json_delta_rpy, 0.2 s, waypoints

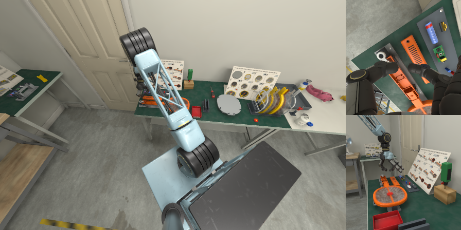R 832 -56 92, 7 1 -100, 29 -96 1, 20, tips 0 -23 158, 30 125 157, 0 20 160, -30 125 157. Camera 0 164 912, 47 -32 -82, -55 -83 0

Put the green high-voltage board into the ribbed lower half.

{"arm": {"position": {"x": 1.9, "y": -11.8, "z": -1.2}, "rotation": {"roll": -1.4, "pitch": -0.8, "yaw": 18.0}, "thumb": {"thumb_x": 0.0, "thumb_y": 0.4, "thumb_z": -0.9}, "index": {"index_x": 0.0, "index_y": 0.1, "index_z": -0.1}, "middle": {"middle_x": 0.0, "middle_y": 0.3, "middle_z": 0.1}, "ring": {"ring_x": 0.0, "ring_y": 0.0, "ring_z": 0.2}}}
